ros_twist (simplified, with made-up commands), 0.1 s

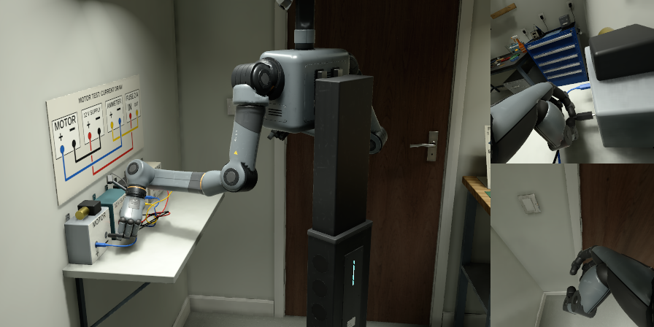R 472 -299 1114, 56 33 -76, 36 -92 -13, 11, tips 17 27 108, 26 66 109, 6 44 75, -13 41 67. L 322 555 958, 19 23 -96, 85 -52 4, 0, tips 17 -38 107, 24 -51 108, 6 -44 72, -13 -40 64. Base. Camera -1014 1316 1611, 69 -67 -27, -70 -71 -1

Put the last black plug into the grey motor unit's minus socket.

right_twist: {linear: {x: 0.000, y: 0.000, z: 0.000}, angular: {x: 0.00, y: 0.00, z: 0.00}}
right_gripper: {position: 0.011}
right_thumb: {thumb_x: 0.000, thumb_y: 0.000, thumb_z: 0.000}
right_index: {index_x: 0.000, index_y: 0.000, index_z: 0.000}
right_middle: {middle_x: 0.000, middle_y: 0.000, middle_z: 0.000}
right_ring: {ring_x: 0.000, ring_y: 0.000, ring_z: 0.000}
left_twist: {linear: {x: 0.018, y: 0.008, z: 0.000}, angular: {x: 0.00, y: 0.00, z: 0.00}}
left_gripper: {position: 0.000}
left_thumb: {thumb_x: 0.000, thumb_y: 0.000, thumb_z: 0.000}
left_index: {index_x: 0.000, index_y: 0.000, index_z: 0.000}
left_middle: {middle_x: 0.000, middle_y: 0.000, middle_z: 0.000}
left_ring: {ring_x: 0.000, ring_y: 0.000, ring_z: -0.009}
cmd_vel: {linear: {x: 0.000, y: 0.000}, angular: {z: 0.00}}
